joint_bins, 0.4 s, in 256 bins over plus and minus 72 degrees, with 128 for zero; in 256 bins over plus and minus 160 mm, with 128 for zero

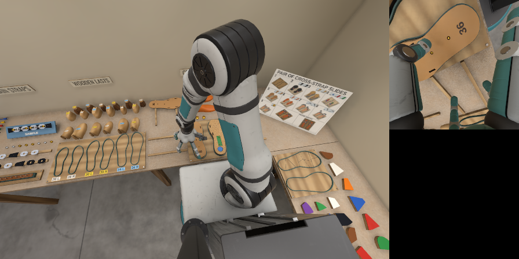R joints -28 26 137 0 18 -68, 365 163 77, 0 0 -100, -12 99 0, 133, tips 0 -76 147, 113 -37 129, 43 60 147, -43 60 147, -112 -36 130. Torso joints 773. Base. Camera 5 177 862, 49 -7 -87, -15 -99 0

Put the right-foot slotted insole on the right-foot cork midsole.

129 140 102 128 142 196 223 128 128 128 128 128 128 128 128 128 128 128 128 128 128 128 128 128 128 128
